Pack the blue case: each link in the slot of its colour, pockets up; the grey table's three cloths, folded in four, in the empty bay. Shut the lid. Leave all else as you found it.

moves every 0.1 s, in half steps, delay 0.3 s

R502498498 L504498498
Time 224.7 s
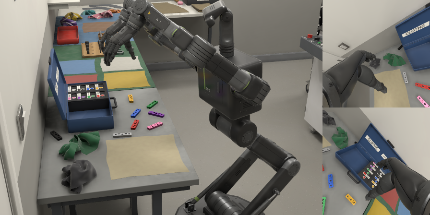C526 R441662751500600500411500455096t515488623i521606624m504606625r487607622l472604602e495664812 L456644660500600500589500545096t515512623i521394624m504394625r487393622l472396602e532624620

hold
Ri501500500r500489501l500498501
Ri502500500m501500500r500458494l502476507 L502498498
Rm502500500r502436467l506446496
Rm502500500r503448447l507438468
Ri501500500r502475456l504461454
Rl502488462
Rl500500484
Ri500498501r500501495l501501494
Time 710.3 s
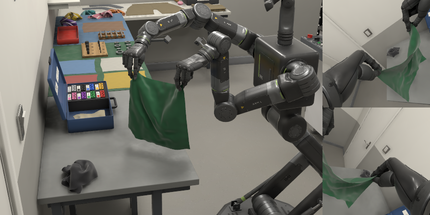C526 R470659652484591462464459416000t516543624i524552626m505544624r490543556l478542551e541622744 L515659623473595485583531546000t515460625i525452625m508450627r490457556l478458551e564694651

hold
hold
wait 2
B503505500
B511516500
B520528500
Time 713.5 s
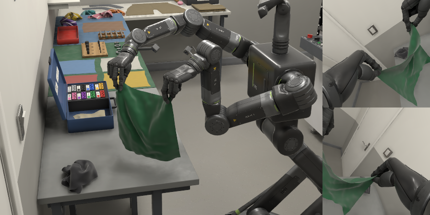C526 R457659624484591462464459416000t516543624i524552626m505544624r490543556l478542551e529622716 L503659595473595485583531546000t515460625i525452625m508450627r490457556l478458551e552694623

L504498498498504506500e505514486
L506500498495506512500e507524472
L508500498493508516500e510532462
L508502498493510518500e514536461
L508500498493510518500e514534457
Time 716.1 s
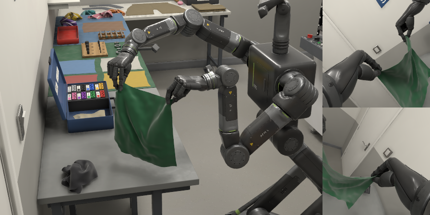C526 R457659624484591462464459416000t516543624i524552626m505544624r490543556l478542551e529622716 L504660594436574481571567521000t515460625i524453625m508450627r490457556l478458551e566715595

Le501496484
Le503488442
Le506476406
Le511466392
Le515456393
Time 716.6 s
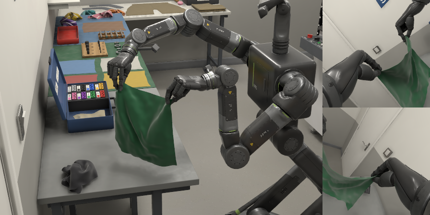C526 R457659624484591462464459416000t516543624i524552626m505544624r490543556l478542551e529622716 L504660595436574481571567521000t515460625i524453625m508450627r490457556l478458551e566715595

Le517448399
Le516442407
Le518436413
Le520430419
Le521426425
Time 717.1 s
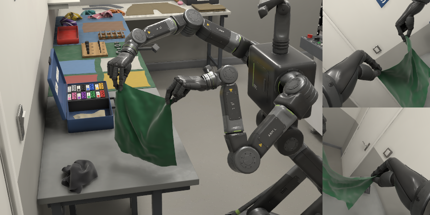C526 R457659624484591462464459416000t516543624i524552626m505544624r490543556l478542551e529622716 L504660594436574481571567521000t515460625i524453625m508450627r490457556l478458551e569706570

Le523424433
Le525422441
Le524420449
Le522420457
Le522422465
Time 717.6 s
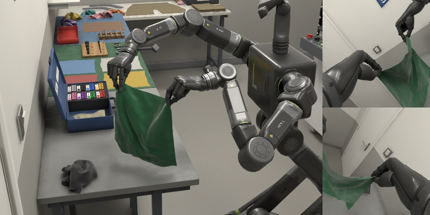C526 R457659624484591462464459416000t516543624i524552626m505544624r490543556l478542551e529622716 L504660594436574481571567521000t515460625i524453625m508450627r490457556l478458551e574688550

Le521424471
Le521422477
Le521426481
Le521430485
Le518430493
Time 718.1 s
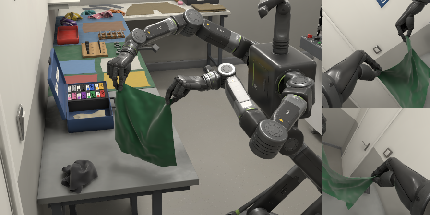C526 R457659624484591462464459416000t516543624i524552626m505544624r490543556l478542551e529622716 L504660594436574481571567521000t515460625i524453625m508450627r490457556l478458551e580668540

Le522430495
Le520430497
Le520424503
Le528394507
L504494498500500500500e530404511
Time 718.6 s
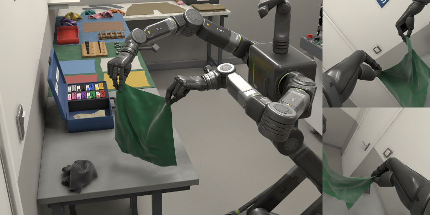C526 R458659624484591462464459416000t516543624i524552626m505544624r490543556l478542551e529622716 L504660594436574481571567521000t515460625i524453625m508450627r490457556l478458551e585651537

Le516450509
hold
hold
hold
hold
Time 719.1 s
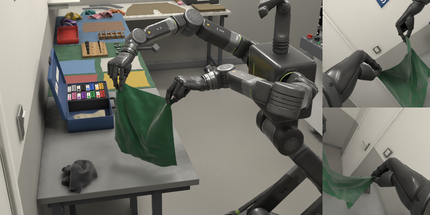C526 R458659624484591462464459416000t516543624i524552626m505544624r490543556l478542551e529622716 L504660594436574481571567521000t515460625i524453625m508450627r490457556l478458551e590633538

hold
hold
hold
hold
hold
R502498504500498500500 L504496510500498498500
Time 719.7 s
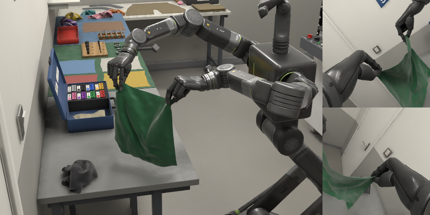C526 R457659624484591462464459416000t516543624i524552626m505544624r490543556l478542551e529622716 L504660594436574481571567521000t515460625i524453625m508450627r490457556l478458551e590633538

R504498508 L507496520502496496500
R503500512500496500500e494512510 L512496535502492494500
R503500514502494500500e492516508 L516498547502490492500
R501502516502492500500e492518508 L517498557504488490500
R503502518502492500500 L519498559505486488500
R503502520502490498500 L519498559505486488500
R505502522502490498500 L519498557505486488500e453468564
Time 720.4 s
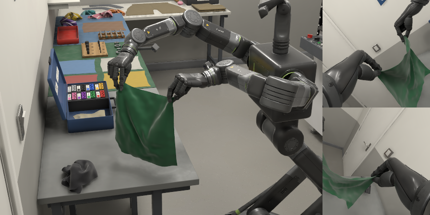C526 R458659626485591463466460415000t516543624i524552626m505544624r490543556l478542551e528624717 L506660600440577480573564526000t515460625i524453625m508450627r490457556l478458551e584629543

R503502522502490498500 L519498557505486486500e459468566
R505502520502488500500 L521496557505486486500e467462571
R505502522502488500500 L519498557505486488500e475458571
R505502522502490500500 L519498557504488490500e483454573
R505504522502490498500 L517500557504488490500e489454574
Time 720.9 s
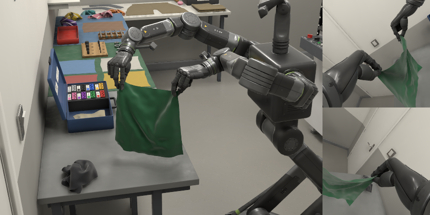C526 R458661630489592463473462412000t516543624i524552626m505544624r490543556l478542551e527627720 L510660614451584477575554537000t515460625i524453625m508450627r490457556l478458551e571621559

R505504522502488498500 L517498557506488490500e493458572
R505502522504488500500 L513498557506488490500e497460572
R505502522504488500500 L513498557506490490500e501464570
R505504522502488500500 L511500557506490490500e503468570
R505504524502488500500 L513500557506490492500e505470568
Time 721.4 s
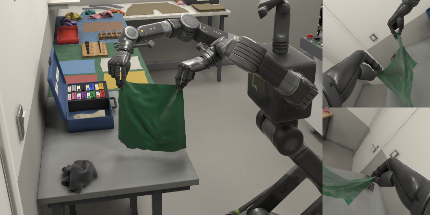C526 R459662636493593464481463409000t516543624i524552626m505544624r490543556l478542551e526630721 L515661629461589476575545548000t515460625i524453625m508451627r490457556l478458551e566610577

R507502524502490500500 L512500555506490492500e507474566
R507502524502490500500 L512500555506492492500
R507504522502488500500 L511500557506490492500e486508553
R507502520502488500500 L512500555506490492500e480516551
R507502518502490498500 L512500555506490492500
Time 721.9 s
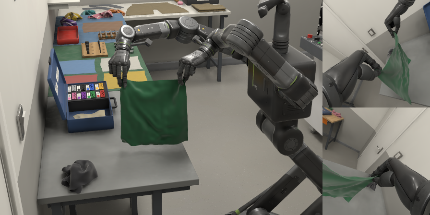C526 R459663642496594465491465407000t516543624i524551626m505544624r490543556l478542551e525632722 L517661643471593478573537557000t515460625i524453625m508451627r490457556l478458551e567602595

R505500516502492498500 L514498553506492492500
R505500514502492500500 L512500543504492494500
R508500510502492500500 L509500528504494496500
R506500506 L505498514
hold
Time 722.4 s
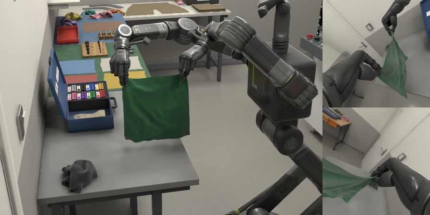C526 R460664648500594467499467406000t516543624i524551626m505545624r490543556l478542551e525634723 L520662658479596481570528565000t515460625i524453625m508451627r490457556l478458551e563604609

hold
L504498498500500500500
hold
hold
L502498498
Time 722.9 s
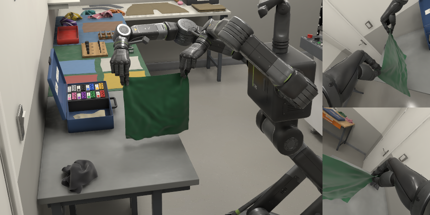C526 R460665650501595467502467406000t516543624i524551626m505545624r490543556l478542551e524634722 L521662662481597482569526568000t515460625i524452625m508451627r490457556l478458551e563605613

hold
R504498498500500502500
hold
hold
R502496498
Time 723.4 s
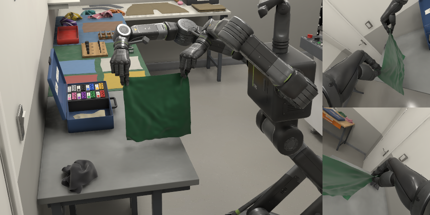C526 R460665650501595467502467406000t516543624i524551626m505545624r490543556l478542551e524634722 L521662662481597482569526568000t515460625i524452625m508451627r490457556l478458551e563605613

hold
hold
hold
hold
R504498496 L502496496
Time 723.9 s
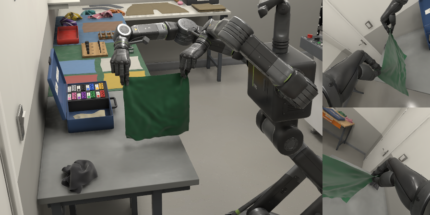C526 R460665650501594467502467406000t516543624i524551626m505545624r490543556l478542551e524634723 L521662662481597482569526568000t515460625i524452625m508451627r490457556l478458551e563605613

hold
hold
hold
hold
hold
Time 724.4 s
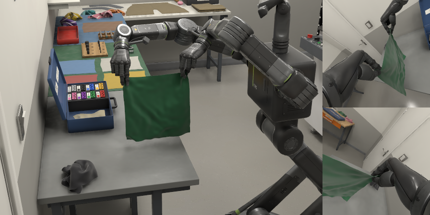C526 R461665650501594467502467406000t516543624i524551626m505545624r490543556l478542551e524634723 L521662662481597482569526568000t515460625i524452625m508451627r490457556l478458551e563605613

hold
R500504492 L500504490
R499512482502500500500 L499512482
R497522468 L493522468502500498500
R498528458502502500500 L492528458
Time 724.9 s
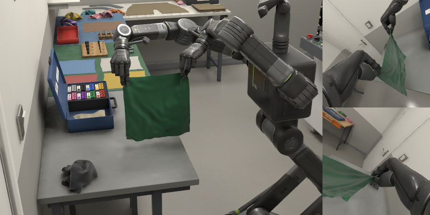C526 R461665650501594467502467406000t516543624i524551626m505545624r490543556l478542551e524634723 L521662662481597482569526568000t515460625i524452625m508451627r490457556l478458551e563605613

R500530450502504500500 L494530450502498498500e484520453
R502530446502506500500 L500530448502496498500e496508456
R507526444500506502500 L504526446504494496500e516486463
R513524443500508502500 L511524442504494496500e522478465
R515522445498510500500 L513522443502492498500
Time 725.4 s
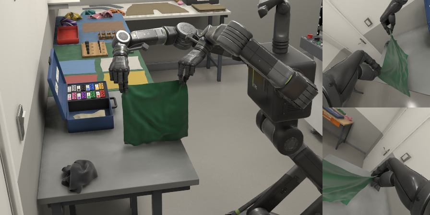C526 R460671642501595469501469405000t516543624i524551626m505545624r490543556l478542551e523638716 L519668654482597483569525568000t515460625i524452625m508451627r490457556l478458551e560608605

R515524445498512500500 L513524443502490498500
R513530445498514500500 L511528442502490496500
R513530445498514502500 L511530442504490496500
R512530447498514502500 L510530446504490496500
R514532449496514502500 L510530448504488496500
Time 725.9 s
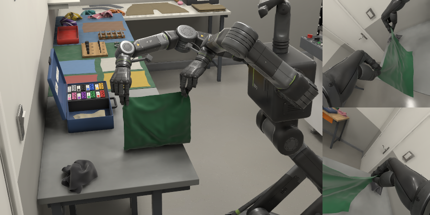C526 R462678628498595468494468405000t516543624i524551626m505545624r490543556l478542551e523639711 L521675640486598484565521573000t515460625i524452625m508451627r490457556l478458551e563606595

R514534451496514502500 L510534448502488498500
R512536453498516502500 L510536448502488498500
R512536451498514500500 L510538450504490498500e504516464
R512536451498512500500 L510538452504492496500
R512538455498510502500 L512538455502492498500
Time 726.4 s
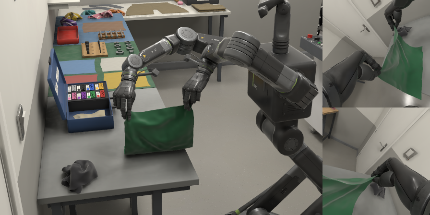C526 R464687614494594467483466408000t516543624i524552626m505544624r490543556l478542551e523640708 L524683626490599487559517579000t515460624i525452625m508451627r490457556l478458551e563610584

R512538457496510502500 L510538454500492500500
R512542457496508502500 L510542456500494500500
R510542458498506502500 L510544458
R510544460498504502500 L510544460500498500500
R508542464e503548468 L510542462e497534470
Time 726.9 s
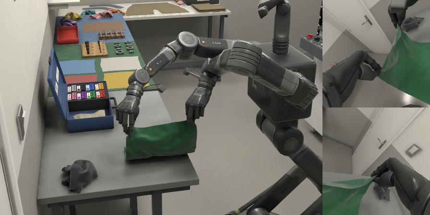C526 R467697602490593466473464411000t516543624i524552626m505544624r490543556l478542551e524644700 L526694614492599488552514584000t515460624i525452625m508451627r490457556l478458551e564615575

R507534474e503544476 L507534472500498500500
R505522484e503532484 L505524484
R504508494 L502510494
hold
hold
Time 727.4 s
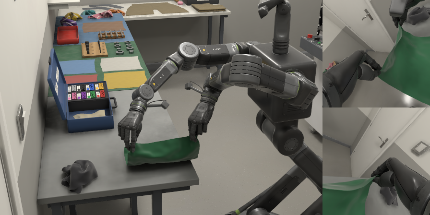C526 R469708592488593465471463412000t516543624i524552626m505544624r490543556l478542551e525653692 L528705604493599489551513585000t516460624i525452625m508451627r490457556l478458551e564622567

hold
R502498502
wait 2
R502498504 L502498506
R502498506
hold
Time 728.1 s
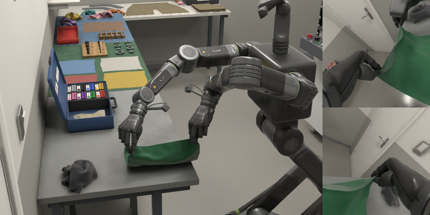C526 R469709591488593465471463412000t516543624i524552626m505544624r490543556l478542551e525655691 L528706603493599488551513585000t516460624i525452625m508451627r490457556l478458551e564623566

hold
hold
R500498510498500500500 L499500512498500502500
R499500522496500502500 L497502524496500502500
R496506536492500502500e488520547 L496506540492500506500
R496510546488500503500e485532563 L496508550488500507500
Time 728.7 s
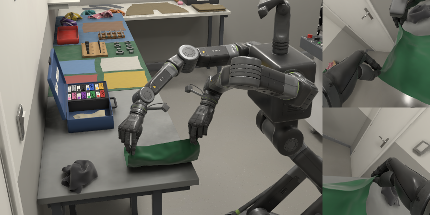C526 R469710592488593465471463412000t516543624i524552626m505544624r490543556l478542551e525655691 L528706604493599488551513585000t516460624i525452625m508451627r490457556l478458551e564623566

R496510550486498505500 L497510556486502509500
R498508550486494505500 L498510554486504509500
R498506550488490503500 L498508554486506509500
R498506552488486503500 L498508554488508509500
R496508554490484502500 L497510556488510509500
